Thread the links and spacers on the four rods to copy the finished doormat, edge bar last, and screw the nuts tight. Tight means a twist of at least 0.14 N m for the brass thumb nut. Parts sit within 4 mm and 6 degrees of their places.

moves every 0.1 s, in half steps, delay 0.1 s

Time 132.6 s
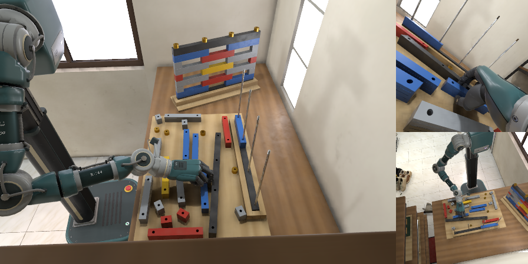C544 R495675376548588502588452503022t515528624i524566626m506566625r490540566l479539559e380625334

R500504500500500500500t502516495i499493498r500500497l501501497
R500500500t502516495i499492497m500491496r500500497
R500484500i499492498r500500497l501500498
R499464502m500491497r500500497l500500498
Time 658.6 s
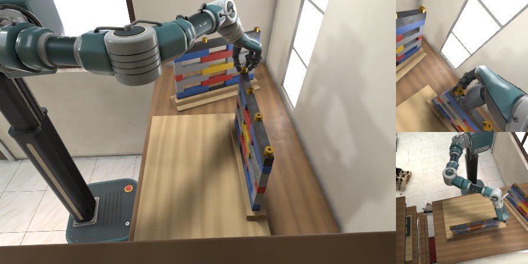C544 R531609446501600501593499536018t515529624i524560626m506565625r490540566l479539560e461557367

Rt501516496i498493497m500492497r500500497l501500497
Ri498491497r500500497l501500497
R497498501500502500500t502516495i498489496m500494498r500500497l501501497
R497498501500510500500t502519493i498488495m500492497r500500497l501500497
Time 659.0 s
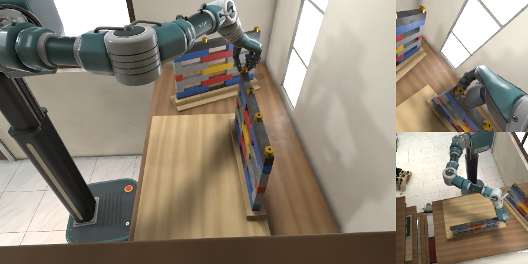C544 R531609446501600501593499536014t515532624i524560626m506561624r490540562l479539556e461557366

R497498501498518499500t502520493i498487495r500500497l500500498
R497498501498524499500r500500497l500500498
R497498501500524500500l500500498
R497498501500524500500m499491496r500501497l500501498
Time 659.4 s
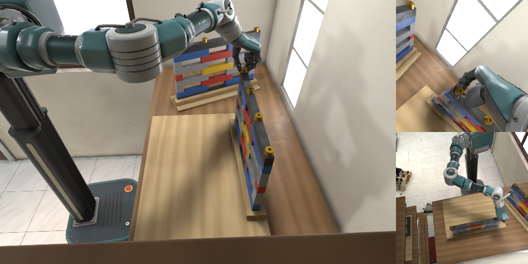C544 R531609446501600501598499522013t513533624i525559625m506562625r490540559l479540553e462556369

R496498500500524500500t505521492m499490496
R496498500498526499500t506524491i496487495m499489495l500501499
R496498498500524500500t507527489i496485494m500487494r500501499l500501499
R498498499500516500500t508528488
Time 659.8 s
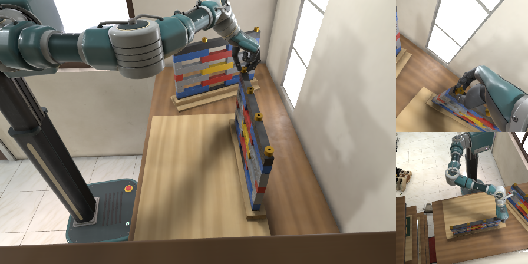C544 R531609446501600501600499505012t511533624i524559625m506562625r490541557l478541551e462556372

Ri497484493r499501499
Rt510528488m499486493r499501499
hold
hold
R497498501499506502500
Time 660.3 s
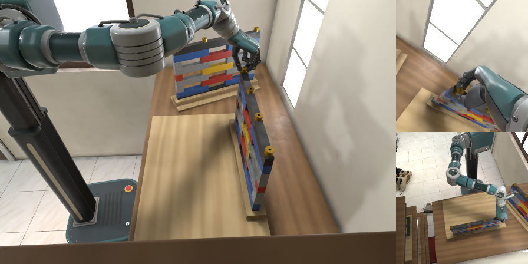C544 R531609446501600501600499502012t512534623i526558625m507562624r490542556l478541551e462556372

R497498501499514502500
R497498501500516500500t511528488r500501500e504492518
R496498500500516500500
hold
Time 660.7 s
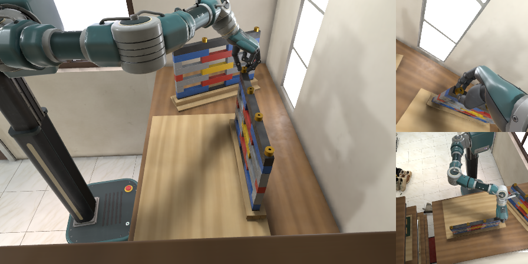C544 R531609446500600501600500493012t511534623i526558625m507562625r490543556l478541551e463554374

R498498499500506500500t513528488i495485494m498485493
hold
hold
Rt505521492i497489496m501489495
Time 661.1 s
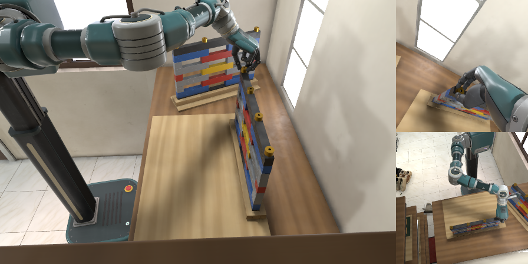C544 R531609446500600501600500491011t518534624i525558625m504562624r490543556l478541551e463554375

Rt501507498i499496499m501496499
Rt499499500i500500499m500501500
Rt500499500i500501500m500501500
R496500498498500499500t500499500i500501500m500502500
Rt500498500i499502500m500503500
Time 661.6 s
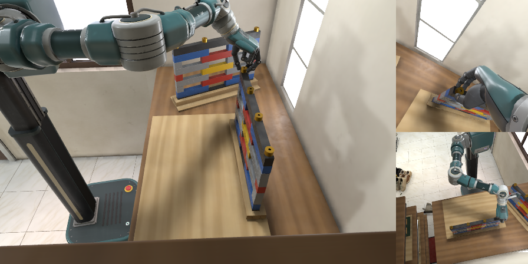C544 R531609446500600501600500490015t517531624i526560625m505564625r490543556l478541551e463554375

Rt499495500i500506500m500505500r500499501l500499501
Rt499494500i499507499r500500503l501498503
Rt499496500i498506499m501501500r500499504l501498505
Ri498503500r500497505
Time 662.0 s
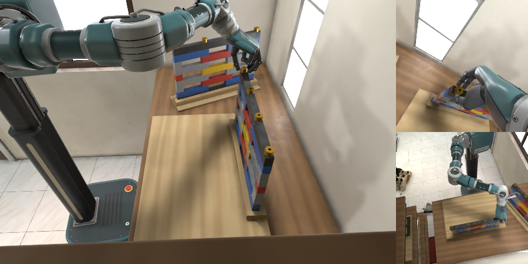C544 R531609445501600501600499490026t516526624i525567625m505568625r490542558l478540553e463554375

R498496504t499500500r500497504
R497478501i500499500r500498503l500500502
R497462494i500499500r500500502
R499464461500494500500r500500502l500500502
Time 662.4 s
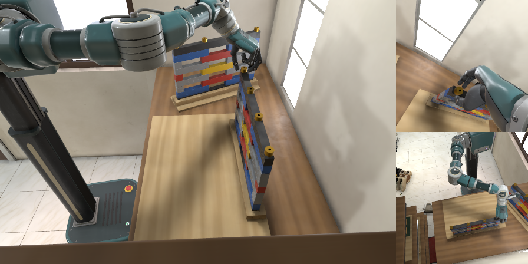C544 R531607445501600500600499490027t515526624i524568625m506568625r490539563l478539557e463553374

R500482422500490500500
R502494394500488500500r500500502l501500502e472500409
R503498387500488500500r500501501
R502498389500486500500r500501501
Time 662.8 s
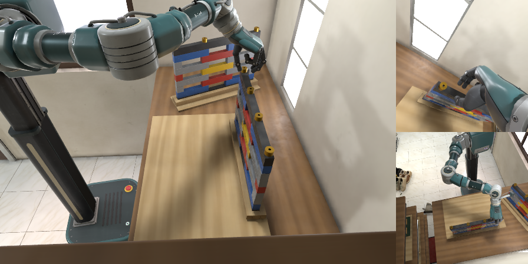C544 R531603428501600500600499497027t515526624i524568625m506568625r490539565l479539559e457552357

R501498391500486500500
R502498389500486500500
R504498390500486500500e455504432
R504500390500488500500
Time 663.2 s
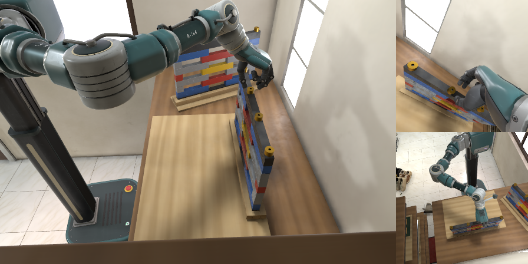C544 R532603405501600501600499507027t515526624i524568625m506568625r490540566l479539560e448554341

R502498396500488500500
R501506420500490500500
R499512447500494500500
R499510477
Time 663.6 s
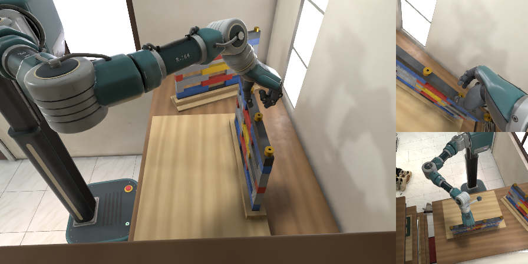C544 R533604386501600501599499515027t515526624i524568625m506568625r490540566l479539560e441557332

hold
R496498503
hold
hold
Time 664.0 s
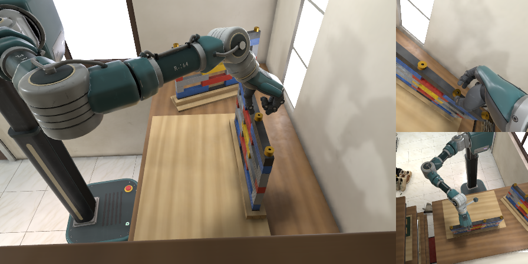C544 R533605384501600501599499515027t515526624i524568625m506568625r490540566l479539560e440557332

R496504500500498500500t500504499i500499500m500499500
R496510500t500501500m500500501
R496516500t500504500m500498500r500500499
R497516501t500499500m500501500r499500500
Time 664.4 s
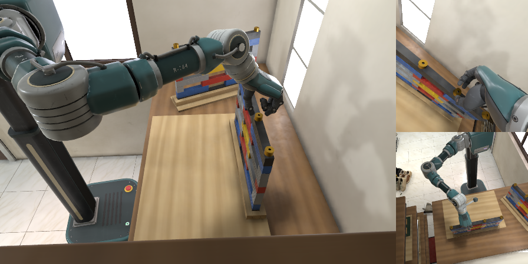C544 R533606383501600501599499516025t515528624i524567625m506567625r490540566l479539560e440558331

R496512503m500501500r500500501
R496506503t500498500m500501500r500500501
R496502503
hold
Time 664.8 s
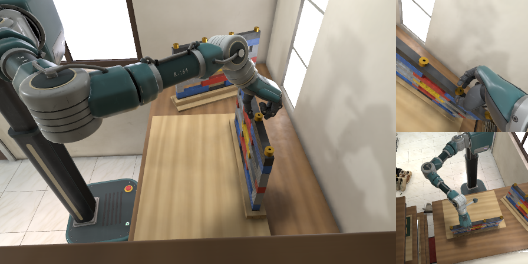C544 R533609384501600501599499516025t515527624i524567625m506568625r490540567l479539560e440558331

hold
Rt500503500i500496500m500495500
hold
Rt500503500i500496500m500495500
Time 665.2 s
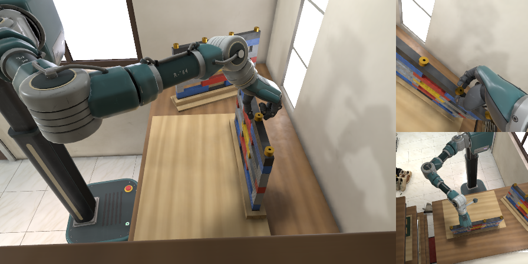C544 R533609383501600501599499516020t515529624i524564625m506564625r490540567l479539560e440558331

Rt500503500i500496500m500495500
Rm500501500
Rt500498500i500496500
Rt501509498i499496499m500494498r500500498l500500499
Rt502518494i498491497m499488496r500500497l500500497
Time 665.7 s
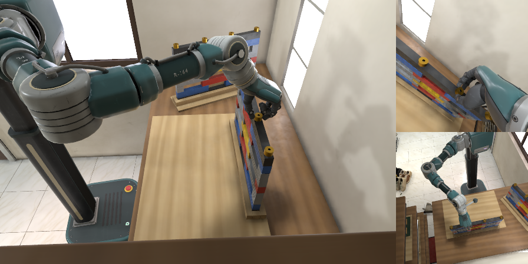C544 R533609383501600501599499516018t515530624i524561626m506564625r490540567l479539560e440558331

Rt501513496i498494497m500492497r500500497l501500497
Rt501515495i499493497m500492497r500500497
R497498501500506500500t501517494i499491497m500491496r500500497l501501497
R496498503500514500500t501519494m499490496r500500497
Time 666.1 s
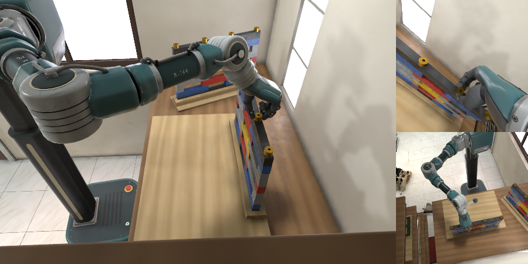C544 R533609383501600501599499516014t516532624i524561625m506561625r490540563l479539557e440558331

R496498503500522500500i498491497r500500497l500500498
R496498503498524499500r500501497l500500498
R496498503498524499500l500500498
R497498501500524500500t504519493i498491497m500488495r500501498l500501498
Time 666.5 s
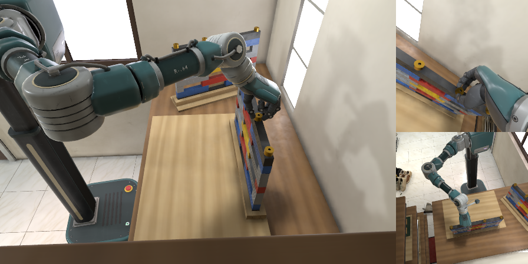C544 R533609384501600501600499501013t513533624i524560625m506561625r490540559l479540553e441558332

R497498501500526500500t505523491i498490496m500487493r500501498e511490513
R497498501500526500500t506525490i498488496m500485493l500501499
R496498500500520500500t507527489i498488495m499484492r499501499l500501499
Rt508527489r499501499
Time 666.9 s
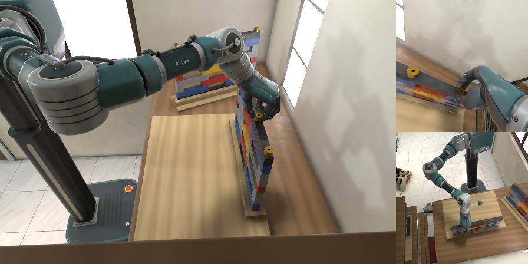C544 R533609384501600501599499484013t511533623i524559625m507562625r490541557l478541552e443557334

Rt509527489r500501499
hold
hold
R497498501499510502500
R497498501499518502500t510527489r499501500
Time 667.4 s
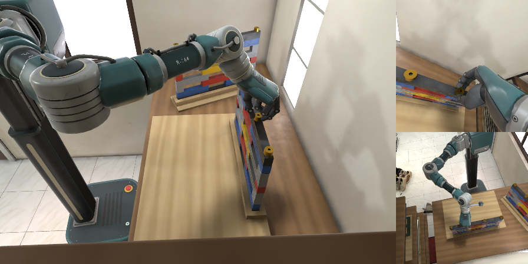C544 R533609384501600501598499481012t511533623i525558624m507562625r490542556l478542551e443557335

R497498501500524500500
R496498500498522499500
R496498500498514499500t512527489
hold
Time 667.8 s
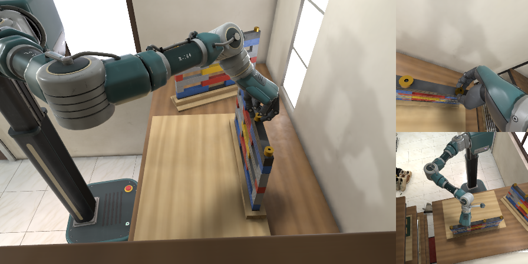C544 R533609384501600500594499467012t511533623i525559624m506562625r489543556l478542551e445556337

hold
R497498501500502500500t510520492i497491497m499487494
Rt503507498i499497499m500495498
Rt500499500i500501500m500501500
Rt500499500i500501500m500501500
